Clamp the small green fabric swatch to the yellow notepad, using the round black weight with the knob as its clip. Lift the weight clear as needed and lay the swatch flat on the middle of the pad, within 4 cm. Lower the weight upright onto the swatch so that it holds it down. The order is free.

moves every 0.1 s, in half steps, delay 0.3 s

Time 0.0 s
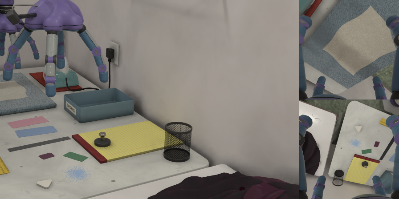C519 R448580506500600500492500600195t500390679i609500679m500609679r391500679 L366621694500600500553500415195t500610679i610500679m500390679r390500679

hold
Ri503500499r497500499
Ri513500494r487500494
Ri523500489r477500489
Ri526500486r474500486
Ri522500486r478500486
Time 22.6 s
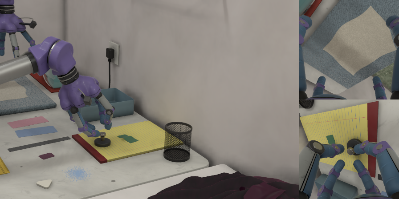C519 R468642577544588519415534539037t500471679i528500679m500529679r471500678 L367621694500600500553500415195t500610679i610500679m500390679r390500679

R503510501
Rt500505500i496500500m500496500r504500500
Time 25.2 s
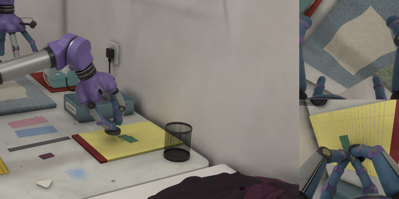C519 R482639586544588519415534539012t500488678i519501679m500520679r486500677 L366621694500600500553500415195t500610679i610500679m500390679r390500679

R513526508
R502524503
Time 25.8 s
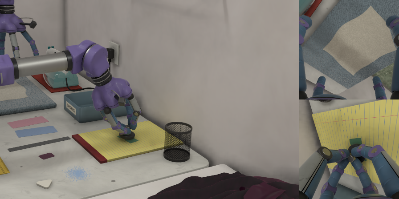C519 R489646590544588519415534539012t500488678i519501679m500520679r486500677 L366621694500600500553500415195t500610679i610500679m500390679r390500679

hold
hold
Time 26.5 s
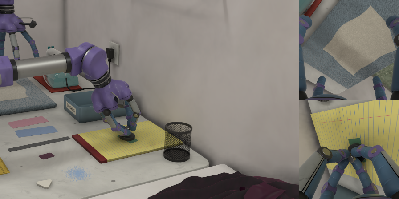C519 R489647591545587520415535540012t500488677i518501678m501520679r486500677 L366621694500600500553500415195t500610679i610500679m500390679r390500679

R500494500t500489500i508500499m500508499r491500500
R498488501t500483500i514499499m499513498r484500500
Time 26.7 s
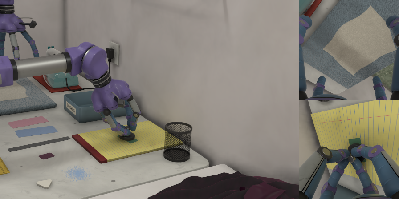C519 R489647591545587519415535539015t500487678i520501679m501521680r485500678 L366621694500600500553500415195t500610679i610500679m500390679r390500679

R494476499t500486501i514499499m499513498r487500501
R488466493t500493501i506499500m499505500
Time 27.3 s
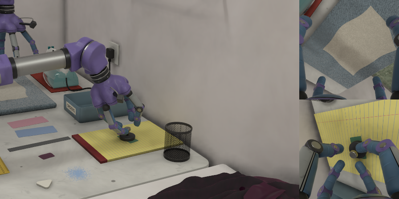C519 R488640590545587519415535540046t500470679i534500678m500535678r470500678 L366621694500600500553500415195t500610679i610500679m500390679r390500679

R437432470
R438434471
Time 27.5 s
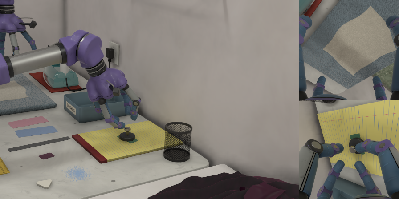C519 R483633588545587520415535540043t500469679i532500679m500532679r470500678 L366621694500600500553500415195t500610679i610500679m500390679r390500679

R448446477
R463460484
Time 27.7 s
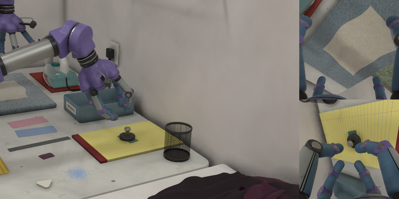C519 R477626585545587520415535540043t500469679i531500679m500531679r470500678 L366621694500600500553500415195t500610679i610500679m500390679r390500679

R482480491
hold
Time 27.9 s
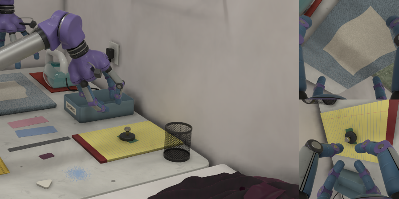C519 R470619582546587520415535540042t500469679i531500679m500531679r470500678 L366621694500600500553500415195t500610679i610500679m500390679r390500679

hold
R500500500
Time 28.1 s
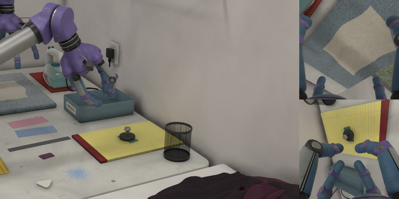C519 R467615580545587520415535540042t500469679i531500679m500531679r470500678 L366621694500600500553500415195t500610679i610500679m500390679r390500679

hold
R500500500
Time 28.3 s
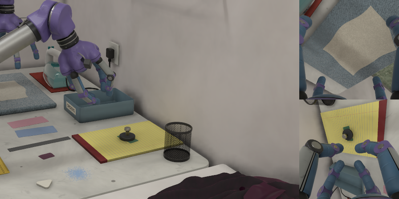C519 R467615580545587519415535539042t500469679i531500679m500531679r470500678 L366621694500600500553500415195t500610679i610500679m500390679r390500679

hold
hold
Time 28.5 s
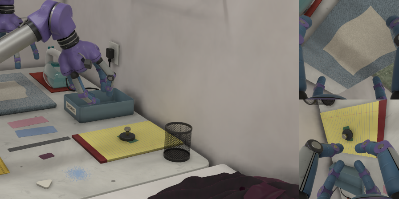C519 R467615580545587519415535539042t500469679i531500679m500531679r470500678 L366621694500600500553500415195t500610679i610500679m500390679r390500679

hold
hold
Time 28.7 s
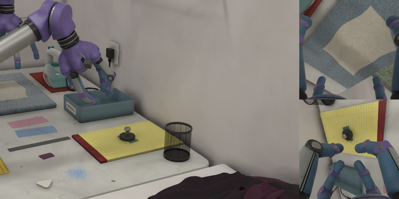C519 R467615580544587519415535539042t500469679i531500679m500531679r470500678 L366621694500600500553500415195t500610679i610500679m500390679r390500679

hold
hold
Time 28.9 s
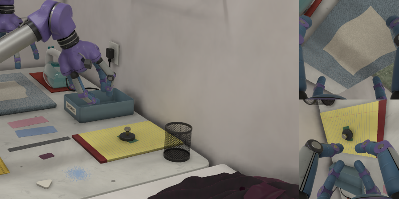C519 R467615580544587519415535539042t500469679i531500679m500531679r470500678 L366621694500600500553500415195t500610679i610500679m500390679r390500679

hold
hold
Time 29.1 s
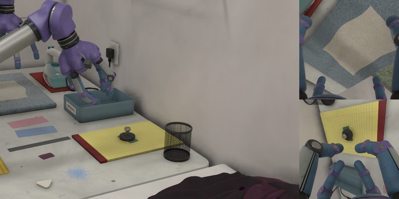C519 R467615580544587519415535539042t500469679i531500679m500531679r470500678 L366621694500600500553500415195t500610679i610500679m500390679r390500679

done
